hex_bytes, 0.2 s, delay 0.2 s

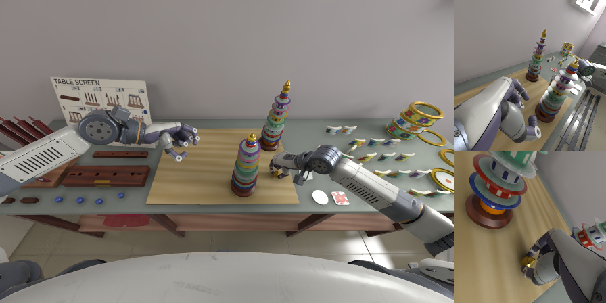R 209 571 327, -1 100 -1, -70 0 71, 9, tips 15 29 124, 15 62 126, 7 44 69, -10 40 61, -21 40 55. L -105 360 282, 66 67 -34, -47 1 -88, 20, tips 16 -22 106, 17 -71 108, 7 -43 74, -10 -40 66, -21 -39 59. Base. Head 0 52. Camera 599, 0 79 62, 100 0 0

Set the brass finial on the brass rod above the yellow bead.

8047B4606802801705FFF8008008008008008008018017E28018067EF7FC80A7F0800800800800800800CA9800800800800800800800800800800800800800800800800800800800800
